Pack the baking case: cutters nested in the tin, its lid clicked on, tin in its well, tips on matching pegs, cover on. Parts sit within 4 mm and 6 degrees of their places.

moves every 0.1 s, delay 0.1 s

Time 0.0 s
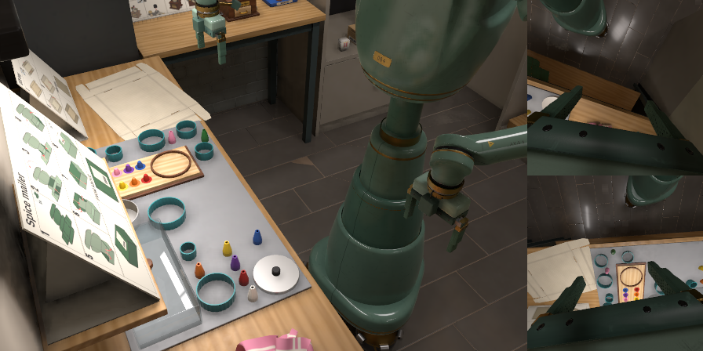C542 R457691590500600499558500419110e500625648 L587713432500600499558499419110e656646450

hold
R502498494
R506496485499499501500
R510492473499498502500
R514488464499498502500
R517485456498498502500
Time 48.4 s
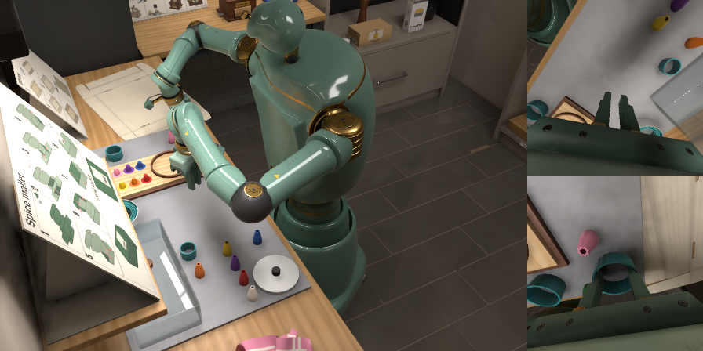C542 R430766598519598509455500589041e439711663 L449742500500600500446500416015e490700443

R500474500
R500474498500501500500
R497480490500508500500
R495487481500515500500
R492492473500519500500
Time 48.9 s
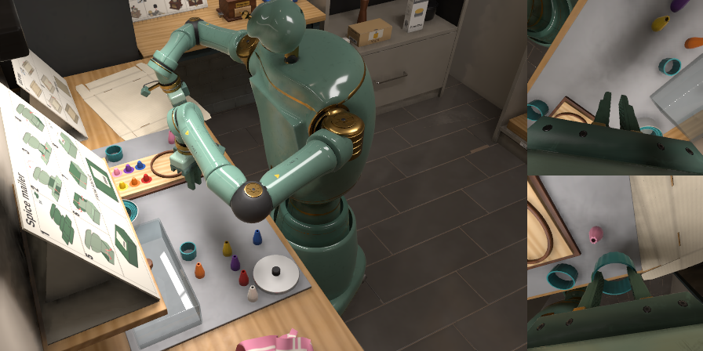C542 R429754596519598507463500593041e437707662 L449741501500600500446500416015e490700443

R490494469500519500500
R490495467500519500500
R490497466500519500500
R490498466500519500500
R489498467500519500500
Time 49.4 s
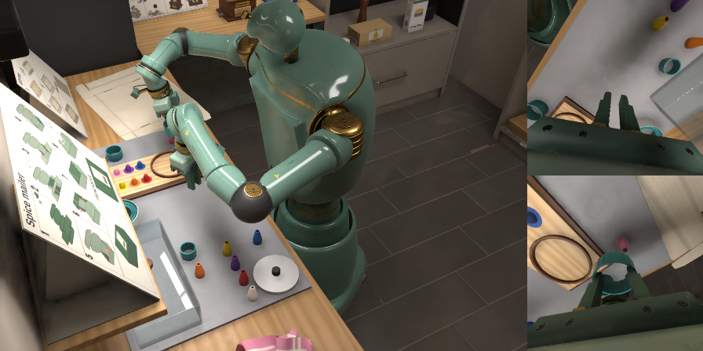C542 R424751578521598501498500600041e427711649 L449741500500600500446500416015e490700443

R489498467500520501500
R490499466499520501500
R490500466499519501500e490507475
R489500467499519501500
R489500467500519500500
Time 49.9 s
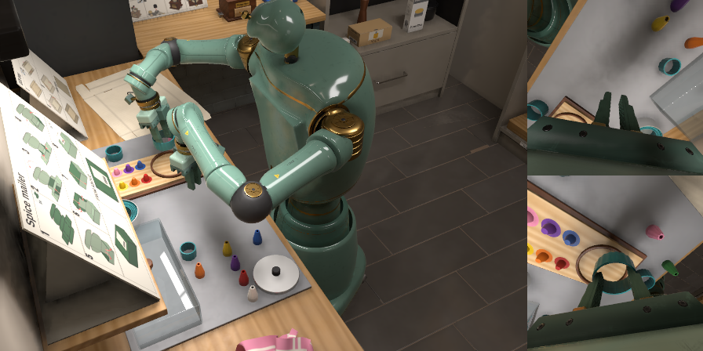C542 R418751560520598493534500594041e420712635 L449741500500600500446500416015e490700443

R489500467500519500500
R489500467499519501500
R489500467499519501500
R488501467499519501500
R488501467500519501500
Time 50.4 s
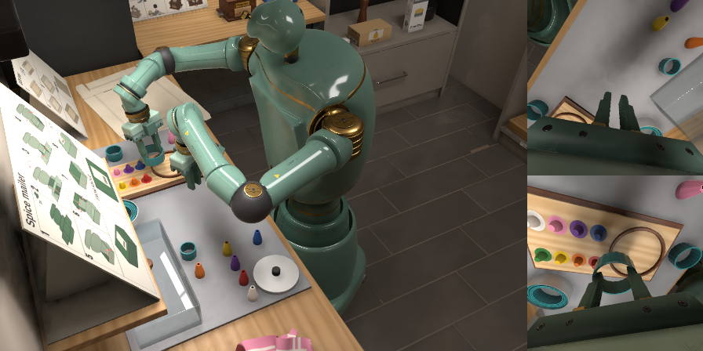C542 R412751541516598487565499576041e415713620 L449741500500600500446500416015e490700443

R488501467500519501500
R489501467499519501500
R489502467499520501500
R488502467499520501500
R488502467499519501500
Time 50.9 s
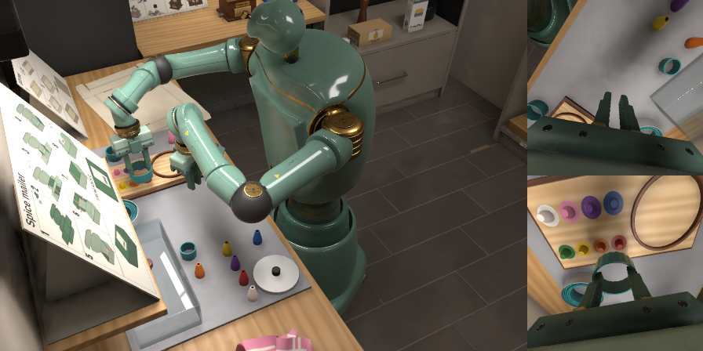C542 R406752523510598482588499547041e414712605 L449742500500600500446500416015e490700443

R488502468499519501500
R488502468500519501500
R488502467500519501500
R489502467499519501500
R489503469499519501500
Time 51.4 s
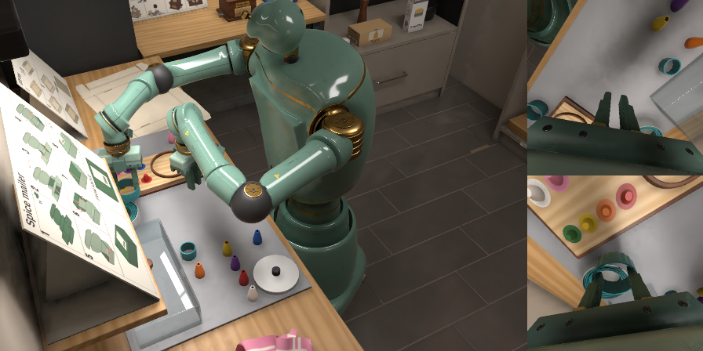C542 R399753505503598480599499513041e416710587 L449742500500600500446500416015e490700443

R489503473499519501500
R491503477499519501500
R494502484499516501500
R496501491500511501500
R498500496
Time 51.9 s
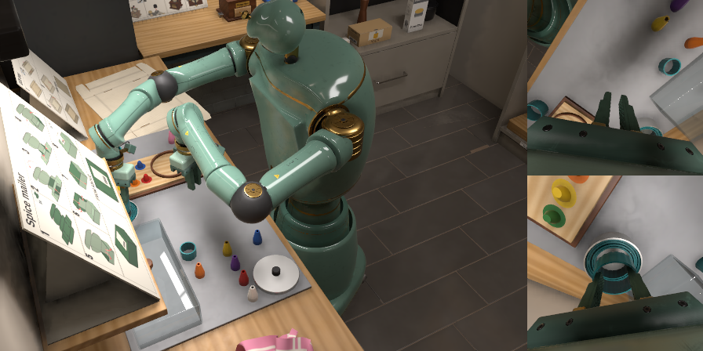C542 R395755492496598480598500480041e421707573 L449742500500600500446500416015e490700443

hold
R500499500499500500500
hold
hold
R500503501
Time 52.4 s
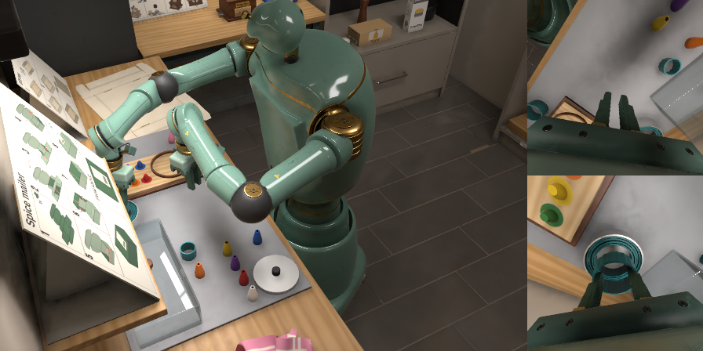C542 R394755492496598479597500477041e422707571 L449742500500600500446500416015e490700443

R500507502
R500509501
R501511501
R501513500
R501514500
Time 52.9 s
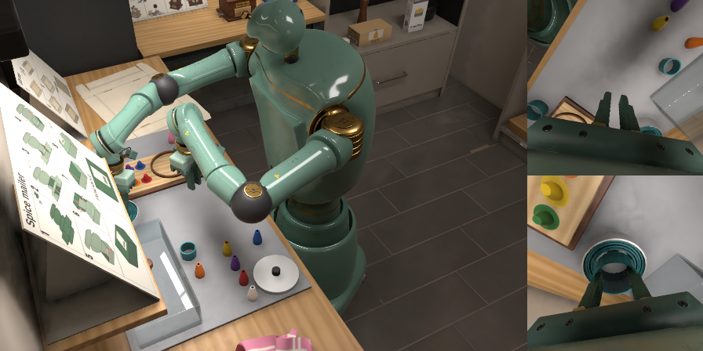C542 R394760492496598480597500478041e422709572 L449742500500600500446500416015e490700443

R501513500
R500512501
R500509501
R501506500
R501503500
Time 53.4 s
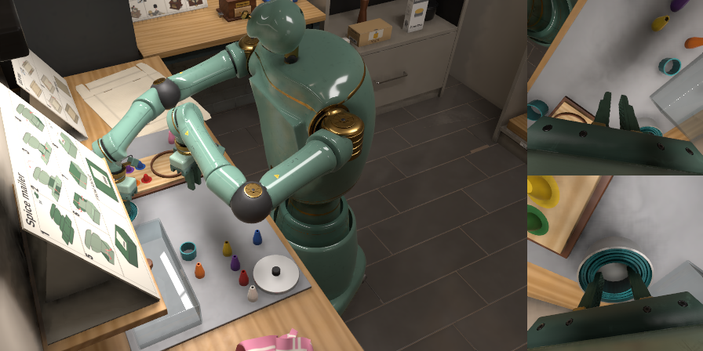C542 R394766492496598479597500478041e422713571 L449742500500600500446500416015e490700443

hold
R500500501500500500490
R500500501500500500490
R501500500500501500490
R501499500
